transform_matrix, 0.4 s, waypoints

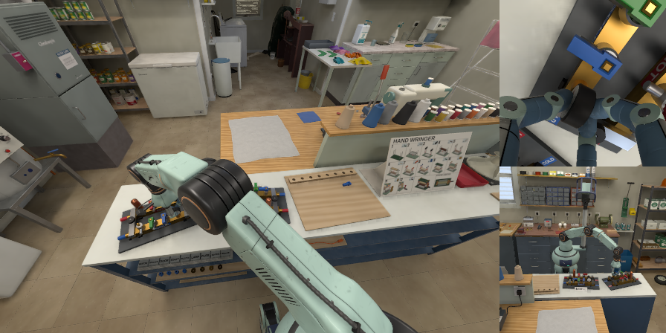R 424 477 82, -3 -3 -100, 95 31 -3, 10, tips 0 -18 145, 5 9 141, -6 9 142. Base. Head -6 47. Camera 50 200 716, 68 -7 -73, -11 -99 0
matrix: -0.308 0.951 -0.026 0.424 0.951 0.307 -0.032 0.477 -0.022 -0.035 -0.999 0.082; gripper: 0.010; thumb: 0.000 -0.018 0.145; index: 0.005 0.009 0.141; middle: -0.006 0.009 0.142
base: 0.000 0.000 0.000
head: -0.106 0.821

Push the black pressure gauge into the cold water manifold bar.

matrix: -0.308 0.951 -0.029 0.424 0.951 0.307 -0.036 0.477 -0.025 -0.039 -0.999 0.067; gripper: 0.021; thumb: 0.000 0.012 0.126; index: -0.020 -0.011 0.117; middle: 0.019 -0.011 0.117
head: -0.108 0.821
